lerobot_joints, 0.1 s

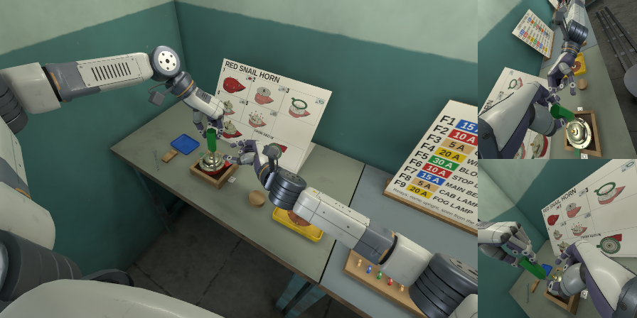R joints 52 8 -81 86 -5 -26 139, 537 242 164, -2 95 -31, 100 2 0, 22, tips 15 21 124, 15 73 125, 6 43 74, -10 40 66, -22 39 59. L joints 94 66 -101 92 123 -60 -59, 537 304 206, 0 0 -100, -27 96 0, 11, tips 15 -29 124, 15 -64 125, 6 -45 63, -10 -43 56, -22 -41 51. Torso joints 775. Base. Head 24 48. Camera 123 32 645, 61 27 -74, 41 -91 0
{"right_j1.pos": 51.8, "right_j2.pos": 8.3, "right_j3.pos": -81.5, "right_j4.pos": 86.0, "right_j5.pos": -5.0, "right_j6.pos": -25.7, "right_j7.pos": 139.3, "right_grip.pos": 23, "right_thumb_x.pos": 15.0, "right_thumb_y.pos": 20.5, "right_thumb_z.pos": 124.4, "right_index_x.pos": 15.0, "right_index_y.pos": 73.0, "right_index_z.pos": 125.4, "right_middle_x.pos": 6.3, "right_middle_y.pos": 42.9, "right_middle_z.pos": 73.7, "right_ring_x.pos": -10.0, "right_ring_y.pos": 40.4, "right_ring_z.pos": 66.1, "right_little_x.pos": -21.7, "right_little_y.pos": 39.0, "right_little_z.pos": 59.2, "left_j1.pos": 93.8, "left_j2.pos": 65.8, "left_j3.pos": -100.8, "left_j4.pos": 91.7, "left_j5.pos": 122.6, "left_j6.pos": -60.0, "left_j7.pos": -59.2, "left_grip.pos": 11, "left_thumb_x.pos": 15.4, "left_thumb_y.pos": -28.6, "left_thumb_z.pos": 124.1, "left_index_x.pos": 15.1, "left_index_y.pos": -63.8, "left_index_z.pos": 125.4, "left_middle_x.pos": 6.4, "left_middle_y.pos": -44.8, "left_middle_z.pos": 62.6, "left_ring_x.pos": -9.9, "left_ring_y.pos": -43.1, "left_ring_z.pos": 55.7, "left_little_x.pos": -21.7, "left_little_y.pos": -41.4, "left_little_z.pos": 50.7, "t1.pos": 775.0, "forward.pos": 0.0, "left.pos": 0.0, "turn_left.pos": 0.0, "pan.pos": 24.0, "tilt.pos": 48.0}

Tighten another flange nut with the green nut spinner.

{"right_j1.pos": 51.8, "right_j2.pos": 8.4, "right_j3.pos": -81.5, "right_j4.pos": 85.9, "right_j5.pos": -5.0, "right_j6.pos": -25.6, "right_j7.pos": 139.3, "right_grip.pos": 23, "right_thumb_x.pos": 15.1, "right_thumb_y.pos": 20.1, "right_thumb_z.pos": 124.5, "right_index_x.pos": 15.0, "right_index_y.pos": 72.8, "right_index_z.pos": 125.4, "right_middle_x.pos": 6.3, "right_middle_y.pos": 43.1, "right_middle_z.pos": 73.9, "right_ring_x.pos": -10.0, "right_ring_y.pos": 40.5, "right_ring_z.pos": 66.1, "right_little_x.pos": -21.4, "right_little_y.pos": 38.9, "right_little_z.pos": 59.3, "left_j1.pos": 94.5, "left_j2.pos": 67.2, "left_j3.pos": -101.4, "left_j4.pos": 94.3, "left_j5.pos": 119.8, "left_j6.pos": -56.8, "left_j7.pos": -52.4, "left_grip.pos": 0, "left_thumb_x.pos": 14.0, "left_thumb_y.pos": -46.6, "left_thumb_z.pos": 118.3, "left_index_x.pos": 18.0, "left_index_y.pos": -44.9, "left_index_z.pos": 118.5, "left_middle_x.pos": 6.4, "left_middle_y.pos": -44.9, "left_middle_z.pos": 62.6, "left_ring_x.pos": -10.0, "left_ring_y.pos": -43.4, "left_ring_z.pos": 55.3, "left_little_x.pos": -21.0, "left_little_y.pos": -40.6, "left_little_z.pos": 51.5, "t1.pos": 775.1, "forward.pos": 0.0, "left.pos": 0.0, "turn_left.pos": 0.0, "pan.pos": 23.9, "tilt.pos": 48.0}
